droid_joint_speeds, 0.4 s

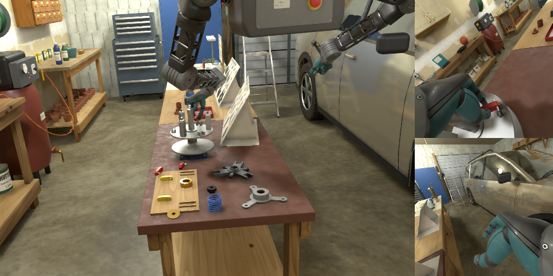R joints 40 78 -84 114 -8 -49 161, 503 -392 319, 57 35 -74, 53 -85 0, 26, tips 15 18 125, 15 76 126, 6 43 74, -10 41 66. L joints 23 16 -50 74 -12 -84 96, 537 191 171, 2 6 -100, -63 -78 -6, 1, tips 16 -34 124, 16 -56 126, 7 -45 63, -10 -43 55. Torso joints 660. Base. Camera -1190 549 704, 91 -21 -34, -25 -97 -6

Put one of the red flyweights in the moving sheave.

[0.00, 0.00, 0.00, 0.00, 0.00, 0.00, 0.00, 0.73, 0.000, 0.000, 0.000, 0.000, 0.000, 0.000, 0.000, 0.000, 0.000, 0.000, 0.000, 0.000, 0.00, 0.01, 0.00, 0.00, 0.01, 0.02, -0.01, 1.00, 0.000, 0.000, 0.000, 0.000, 0.000, 0.000, 0.000, 0.000, 0.000, 0.000, 0.000, 0.000, 0.000, 0.000, 0.000, 0.000]
